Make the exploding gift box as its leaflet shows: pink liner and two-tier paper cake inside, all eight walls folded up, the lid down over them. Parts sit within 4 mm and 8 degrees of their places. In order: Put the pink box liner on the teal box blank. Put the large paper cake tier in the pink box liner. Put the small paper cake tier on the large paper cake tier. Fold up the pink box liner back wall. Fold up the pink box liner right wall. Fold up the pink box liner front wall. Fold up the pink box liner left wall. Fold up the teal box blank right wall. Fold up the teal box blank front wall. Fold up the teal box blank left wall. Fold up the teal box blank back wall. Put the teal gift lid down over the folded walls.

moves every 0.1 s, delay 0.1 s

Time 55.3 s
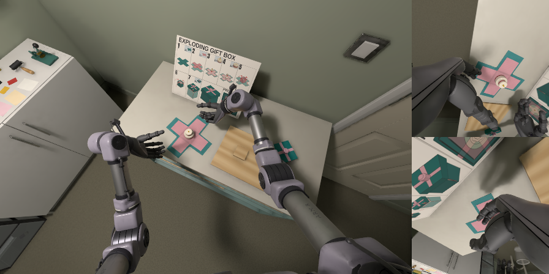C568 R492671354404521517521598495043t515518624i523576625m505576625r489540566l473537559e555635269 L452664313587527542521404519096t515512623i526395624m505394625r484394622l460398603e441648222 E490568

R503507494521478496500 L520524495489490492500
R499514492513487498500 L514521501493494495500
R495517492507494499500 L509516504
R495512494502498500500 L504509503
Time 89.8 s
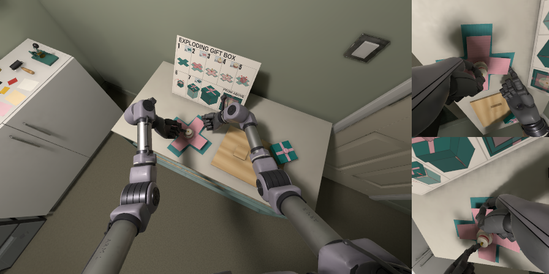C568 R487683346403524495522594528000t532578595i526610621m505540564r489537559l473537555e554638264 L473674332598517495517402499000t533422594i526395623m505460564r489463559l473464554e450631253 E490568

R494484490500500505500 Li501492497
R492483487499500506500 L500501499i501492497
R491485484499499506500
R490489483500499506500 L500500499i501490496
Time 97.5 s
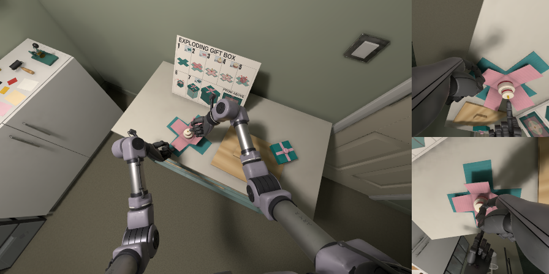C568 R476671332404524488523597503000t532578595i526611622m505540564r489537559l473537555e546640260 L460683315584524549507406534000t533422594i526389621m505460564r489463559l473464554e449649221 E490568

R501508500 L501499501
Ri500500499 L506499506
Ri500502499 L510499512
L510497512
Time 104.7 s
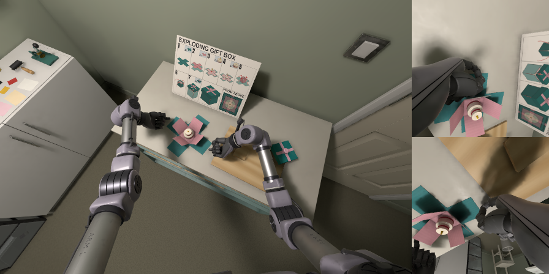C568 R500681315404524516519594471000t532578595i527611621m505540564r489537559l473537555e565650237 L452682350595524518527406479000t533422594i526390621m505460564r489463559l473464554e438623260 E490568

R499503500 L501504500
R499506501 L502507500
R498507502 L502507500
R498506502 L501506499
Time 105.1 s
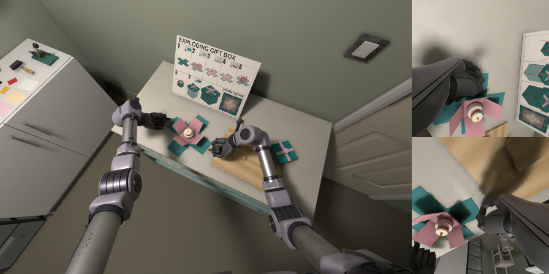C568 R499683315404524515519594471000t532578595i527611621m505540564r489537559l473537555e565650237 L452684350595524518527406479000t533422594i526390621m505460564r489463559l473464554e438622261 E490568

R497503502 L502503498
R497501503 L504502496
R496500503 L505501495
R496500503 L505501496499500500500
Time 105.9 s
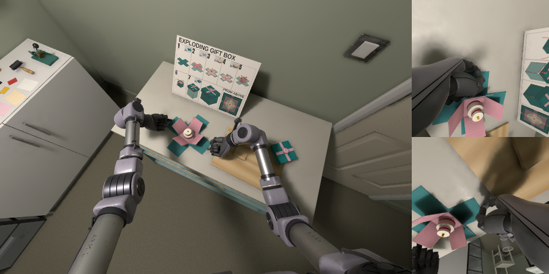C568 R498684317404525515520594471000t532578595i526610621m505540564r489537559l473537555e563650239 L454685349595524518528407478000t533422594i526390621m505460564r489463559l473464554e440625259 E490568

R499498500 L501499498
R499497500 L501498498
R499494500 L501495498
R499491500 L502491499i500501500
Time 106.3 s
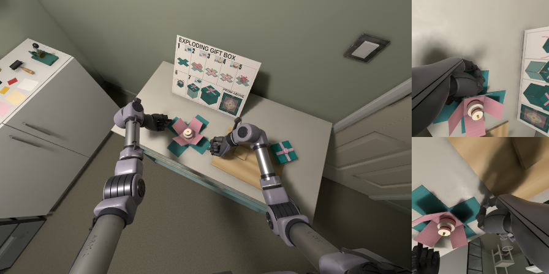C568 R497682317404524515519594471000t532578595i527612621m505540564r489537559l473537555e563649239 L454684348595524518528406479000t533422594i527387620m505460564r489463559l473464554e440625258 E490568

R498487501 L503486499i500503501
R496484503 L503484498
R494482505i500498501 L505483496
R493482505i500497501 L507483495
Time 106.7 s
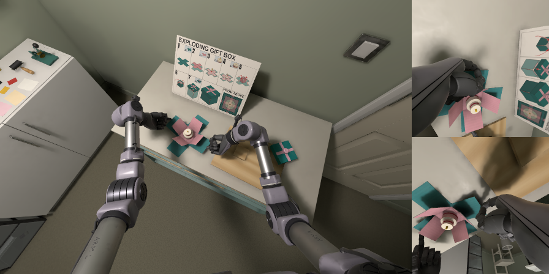C568 R496677317404524515519594471000t532578595i527613620m505540564r489537559l473537555e563649240 L455678348595525518528406479000t533422594i527387620m505460564r489463559l473464554e441628256 E490568

R493485505 L507486495i500504502
R494490505i500496501 L506490495
R496495503i500495502 Li499505502
R499500501 L501502499i499505502
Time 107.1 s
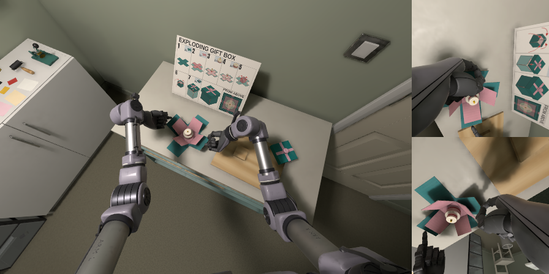C568 R494671319404525515519593470000t532578595i527611621m505540564r489537559l473537555e561648243 L457672346595525518529407478000t533422594i527388621m505460564r489463559l473464554e443631252 E490568

R503508497i500496501 L498509502
R506514494i500497501 L495514505i500504502
R507515494 L494516505
R507513494 L494514505
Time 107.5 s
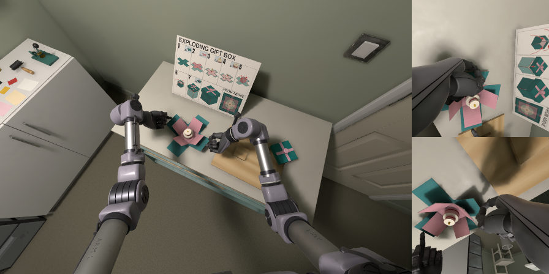C568 R496675318404525515519594471000t532578595i526608622m505540564r489537559l473537555e562649242 L455676348595525518528406479000t533422594i526391622m505460564r489463559l473464554e442630254 E490568

R508507494i500499500 L493507506i500502500
R509501495501500500500i500501499 L491501505499499500500i500500499
R512500505504498500500i500503499 L486499496496496499500i500497499
R516502515508495500500 L483500485492493498500
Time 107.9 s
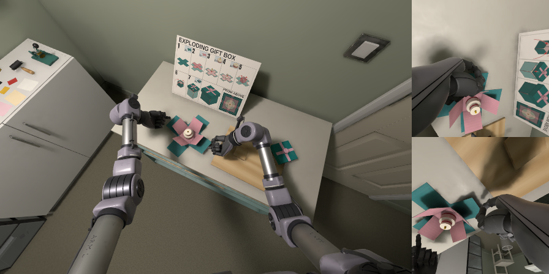C568 R499677316404524515519594472000t532578595i526608622m505540564r489537559l473537555e565650239 L452678350595524518527406480000t533422594i526393622m505460564r489463559l473464554e439626258 E490568

R519503525512492499500 L481502475489490496500
R519503530514491499500 L482501472488488495500
R510504535514491499500 L488502467488488495500
R500505539514492499500 L498503464488488495500
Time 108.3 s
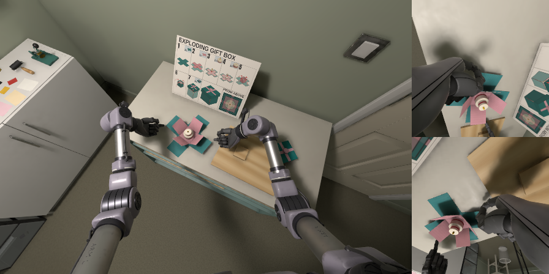C568 R507678326403523508522597490000t532578595i526610621m505540564r489537559l473537555e570647245 L444679340593523529524403499000t533422594i526390622m505460564r489463559l473464554e436633249 E490568

R488505542514492499500 L509504459487488495500
R481506542514492499500 L517503458487488495500
R478506543514493499500 L522504456487488495500
R479505540513493499500 L522504457488489495500
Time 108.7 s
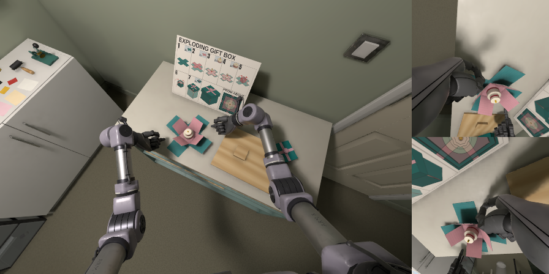C568 R502681343403522500522597513000t532578595i526610621m505540564r489537559l473537555e565641259 L449680323588523542516403520000t533422594i526390622m505460564r489463559l473464554e438644232 E490568

R483504532510495499500 L518503465490491495500
R486503524507496499500 L514502474493494496500
R492502513504499499500 L508501486496497498500
R497501505502500499500
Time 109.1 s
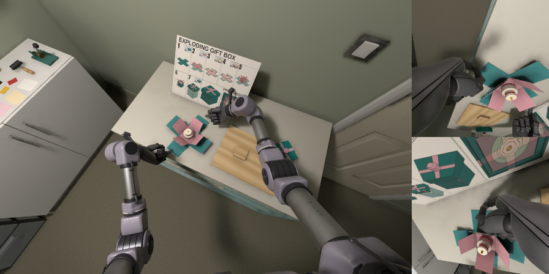C568 R495682355403523494521594527000t532578595i526610621m505540564r489537559l473537555e558633272 L455681310583525550508406534000t533422594i526390622m505460564r489463559l473464554e445650217 E490568

R499501500
hold
L500501501
R499504498 L500504501
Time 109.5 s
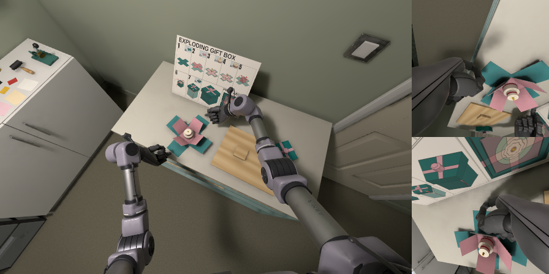C568 R495682355403524495522594528000t532578595i526610621m505540564r489537559l473537555e557632273 L456681310583525550507406534000t533422594i526390622m505460564r489463559l473464554e445650216 E490568

R498507497 L501506501
R498508497 L501506501
R498505498 L502505502
R498502498 L502503503
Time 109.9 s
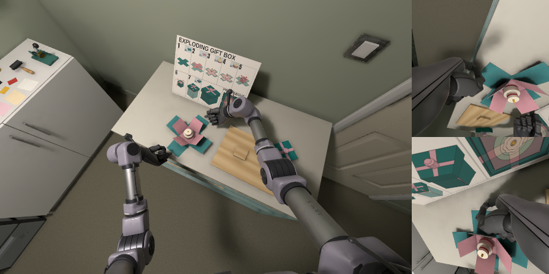C568 R494685354403524495522594527000t532578595i526610621m505540564r489537559l473537555e556632272 L456683311583524549507406534000t533422594i526390622m505460564r489463559l473464554e446650217 E490568

R497501497 L503502503i500498499
R497501496 L504501504i500498499
R497501496 L504500504
R498500496 Li500497498
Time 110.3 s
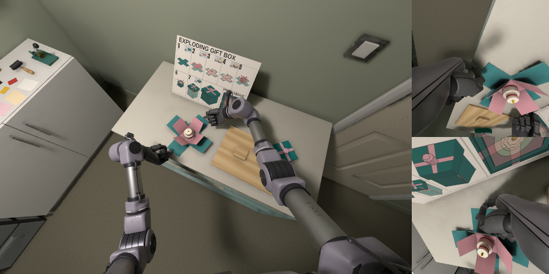C568 R493685353403524495522594528000t532578595i526610621m505540564r489537559l473537555e556633271 L457684312583525549508407535000t533422594i526392622m505460564r489463559l473464554e447650218 E490568

L502500502i500497498
R499500497 L502500502
R499500498 L502499502i500498499
R499499498 L501498501i500498500
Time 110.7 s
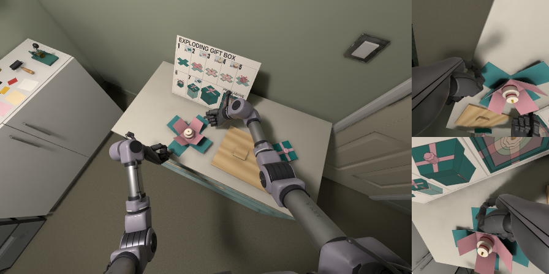C568 R493684353403524496522593528000t532578595i527612620m505540564r489537559l473537555e556634270 L457683312583526549508407535000t533422594i526390621m505460564r489463559l473464554e447649219 E490568

R499497498i500497501 L501497501i500498500
R499492498 L501492501
R498488498i500495502 L502487502i500501501
R498485497 L503484504
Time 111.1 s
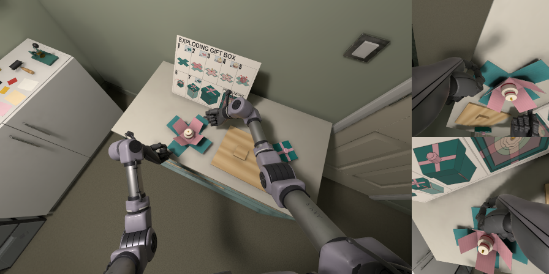C568 R493682352403524496522593528000t532578595i527612620m505540564r489537559l473537555e556634270 L457681312583525549508407535000t533422594i527386620m505460564r489463559l473464554e447649219 E490568

R497485496 L503485504i500504502
R497489497i500495502 L503488504i499506502
L502495502i499507503
R500506501 L500505500i499507502
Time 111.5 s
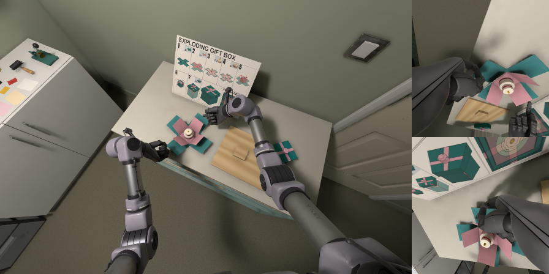C568 R492677352403524496522593528000t532578595i527611621m505540564r489537559l473537555e556636268 L458676313583526549508407535000t533422594i527386620m505460564r489463559l473464554e448649221 E490568

R502513503 L498512497i499507502
R504515504i500496501 L497515495
R504513505 L497513494i499505502
R503510504i500497501 L498509497i500505502
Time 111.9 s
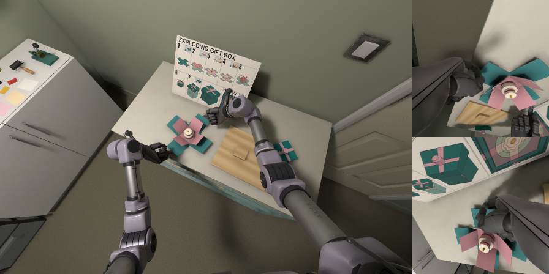C568 R493681353403524495522594528000t532578595i526608622m505540564r489537559l473537555e556634270 L457681312583525549508407535000t533422594i526391621m505460564r489463559l473464554e447649219 E490568

R500506501i500499500 L499506500i500501501
R498503498i500502499 L501503502i500497499
R497501496i500503499 L503501503
R498499497i500503499 Li500497499
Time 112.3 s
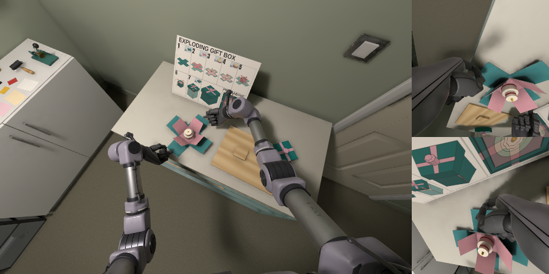C568 R493684353403524495522594527000t532578595i526608622m505540564r489537559l473537555e556633271 L457683312583524549507406534000t533422594i526392622m505460564r489463559l473464554e446650218 E490568

R499497499 L501498502
R499494499 L501494501
R499491498 L501490502
R499488498 L502486503
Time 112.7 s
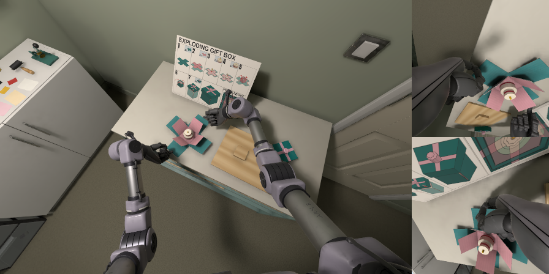C568 R492682352403524495522594527000t532578595i526610621m505540564r489537559l473537555e556634270 L458681313583525549507406534000t533422594i526390622m505460564r489463559l473464554e447649219 E490568

R497485497 L503484503
R496483496 L504484504
R495484494 L504485505
R496488494 L504487506
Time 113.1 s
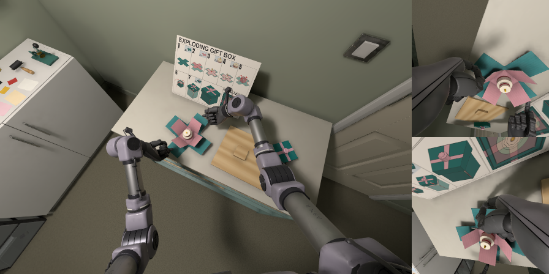C568 R491676351403524496522594527000t532578595i526610621m505540564r489537559l473537555e556636268 L459675314583525549507406534000t533422594i526390622m505460564r489463559l473464554e448649221 E490568

R496491495 L504490505
hold
R500500501 L500501499
R503507504 L497507496
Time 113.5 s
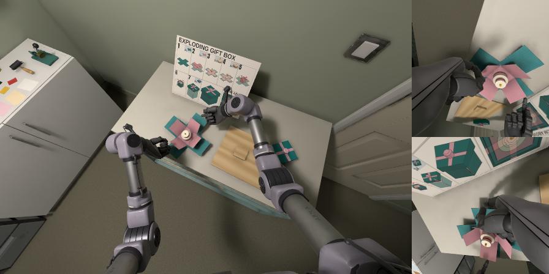C568 R490673349403524496522594527000t532578595i526610621m505540564r489537559l473537555e556637266 L460671316583525549507406534000t533422594i526390622m505460564r489463559l473464554e450648223 E490568

R506512507 L494513493
R507514508 L493515492
R507513508 L493512492
R506506508 L494506492
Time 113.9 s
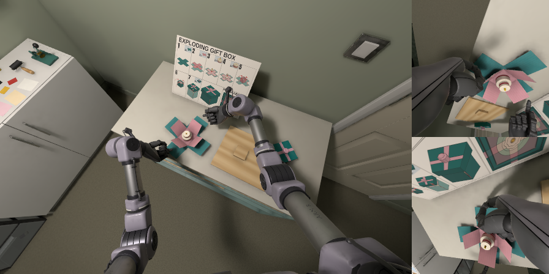C568 R492677352403524495521594527000t532578595i526610621m505540564r489537559l473537555e556635269 L458676313583524549507406534000t533422594i526390622m505460564r489463559l473464554e448649220 E490568

R506501507 L494500494500501500500
R504500505 L493493505502505500500
R501502503 L493489517504510499500
R500504502 L493486526506514499500
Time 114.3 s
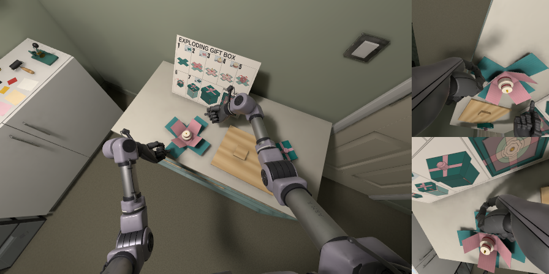C568 R494679354403524495522594527000t532578595i526610621m505540564r489537559l473537555e557633271 L455676313586523546508406532000t533422594i526390622m505460564r489463559l473464554e444649219 E490568

R499505501 L493484529507516500500
R500505500 L498485529507517500500
R500505500 L504489527507517500500
R500506499 L516494521507517500500
